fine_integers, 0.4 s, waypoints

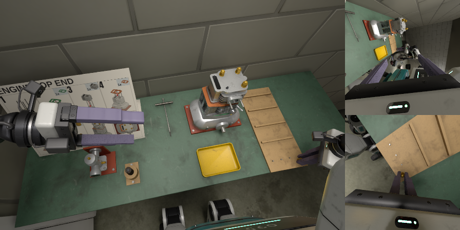R 278 -392 26, 1 0 -100, 80 -60 0, 13. L 360 201 335, 0 -94 -34, 1 -34 94, 110. Base. Camera 204 136 708, 44 -7 -90, -14 -99 1
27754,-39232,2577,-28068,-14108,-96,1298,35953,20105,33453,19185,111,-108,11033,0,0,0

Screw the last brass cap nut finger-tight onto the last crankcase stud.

27759,-39042,5407,-28043,-14081,103,0,35978,19996,33374,19149,152,-104,11033,-11,0,-3
